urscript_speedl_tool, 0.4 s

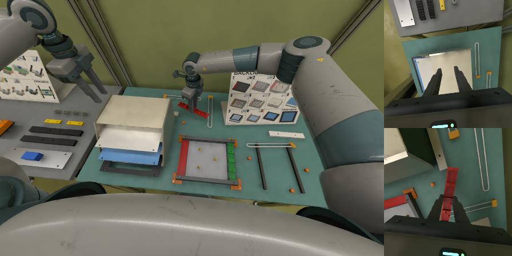R 6 550 483, 1 100 0, 51 0 86, 30. L -373 368 391, 0 100 0, 10 0 100, 40. Base. Head 6 57. Camera 635, 0 84 54, 100 0 0

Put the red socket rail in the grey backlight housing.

speedl(in_tool([-0.096, -0.208, 0.003, 0.05, -0.05, 0.98]), a=5) # right
rq_move(211) # right
speedl(in_tool([0.001, 0.000, 0.000, 0.00, 0.00, 0.00]), a=5) # left
rq_move(176) # left
set_base([0.000, 0.000, 0.000])
set_head([0.00, 0.00])
